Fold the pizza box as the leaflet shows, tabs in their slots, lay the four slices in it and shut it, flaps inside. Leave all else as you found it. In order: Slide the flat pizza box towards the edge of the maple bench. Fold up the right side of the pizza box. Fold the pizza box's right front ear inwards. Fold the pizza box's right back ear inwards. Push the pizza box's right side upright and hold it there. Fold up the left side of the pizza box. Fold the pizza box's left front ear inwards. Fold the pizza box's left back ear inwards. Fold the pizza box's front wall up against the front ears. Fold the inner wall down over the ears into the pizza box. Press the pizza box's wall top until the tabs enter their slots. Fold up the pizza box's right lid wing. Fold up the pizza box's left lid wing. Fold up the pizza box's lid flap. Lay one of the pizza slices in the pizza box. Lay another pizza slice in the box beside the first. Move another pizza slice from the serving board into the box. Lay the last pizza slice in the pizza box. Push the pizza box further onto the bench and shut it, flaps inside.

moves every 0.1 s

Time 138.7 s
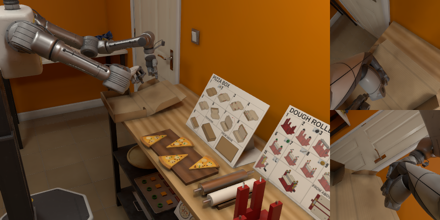C527 R464670692552581528529453583000t522548587i519551634m507547580r489543571e446621572 L484665700519574436506434425000t522453587i519450634m507453580r489457571e387622710

B543505501
B545505502
B545505502
B542504502
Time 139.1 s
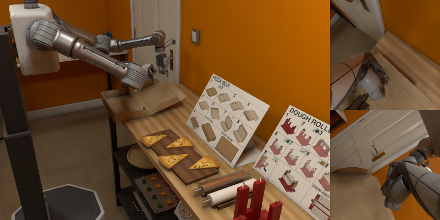C527 R480670703552581528528453583000t522548587i519551634m507547580r489543571e462621582 L500666711520574436507434426000t522453587i519450634m507453580r489457571e402623720

B537504501
B530503501
B522502501
B512501501
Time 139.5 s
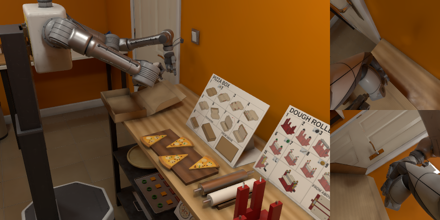C527 R491670710552581528528453584000t522548587i519551634m507547580r489543571e473621589 L511666718520574436507433426000t522453587i519450634m507453580r489457571e412623727

hold
hold
hold
hold
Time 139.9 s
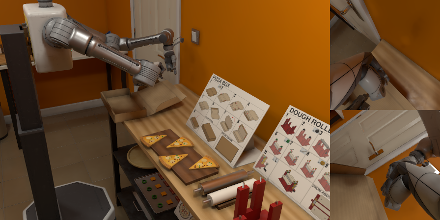C527 R491670710552581528528453584000t522548587i519551634m507547580r489543571e474621590 L511665718520574436507434426000t522453587i519450634m507453580r489457571e413623728

hold
hold
hold
hold
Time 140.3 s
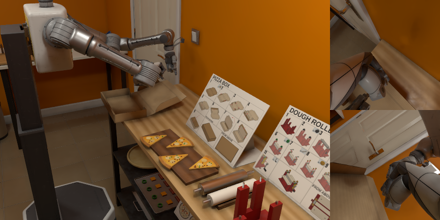C527 R491670711552581528528453584000t522548587i519551634m507547580r489543571e474621590 L512666718520574436507434426000t522453587i519450634m507453580r489457571e413623727

R491517504 L489507513502501500500
R485535509e483525515 L481516528504502500500
R487540510499501500500e482525516 L477522537505503500500
R494531508e486518513 L478521537506503500500
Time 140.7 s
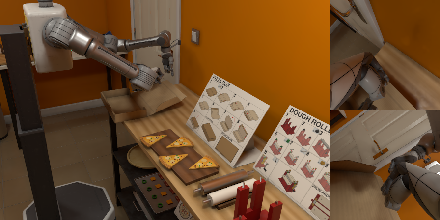C527 R488679713552581528528453584000t522548587i519551634m507547580r489543571e469628594 L507670726518576438506436423000t522453587i519450634m507453580r489457571e408626732

R499526504e489514509 L478521535506503500500
R502521501e491511507 L478521533505502500500
R503512500 L481526528
L484533521499500500500
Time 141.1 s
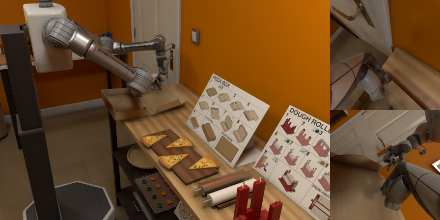C527 R488690715552581527529454584000t522548587i519551634m507547580r489543571e465633597 L497682742516581443503442418000t522453587i519450634m507453580r489457571e400631739

L490540509493497500500
L497541497490495499500
L502527485493496499500
L506510478
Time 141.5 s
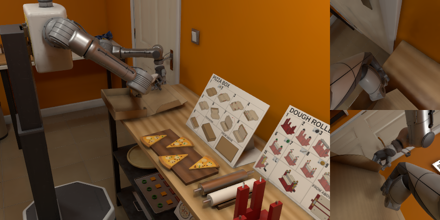C527 R488690715552581527529454584000t522548587i519551634m507547580r489543571e465633597 L495697742519574436506434425000t522453587i519450634m507453580r489457571e399634736

R499499498 L507500476
R499500498 L506499477
R499504499 L503498485
R500509500
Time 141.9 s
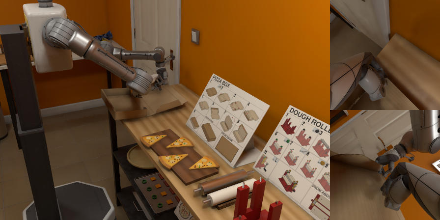C527 R488691714552581527529453584000t522548587i519551634m507547580r489543571e465634597 L498697734519574436506434425000t522453587i519450634m507453580r489457571e401635731

R500512501 L498498499
R500512500
R500513500 L497497499
R501515499500500500500
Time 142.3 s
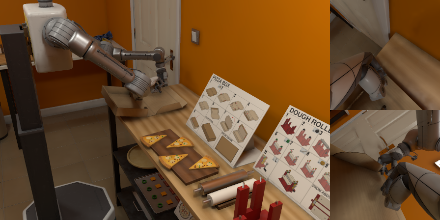C527 R488695715552581527529453584000t522548587i519551634m507547580r489543571e462636597 L498698733519574436506434425000t522453587i518444636m507453580r489457571e400636731

R502517499e494506506 L498496499500500500500
R502518499i500502501e494505507 L498495499i501506498
R502513500 L496491497
L493487496i501508498e495501507
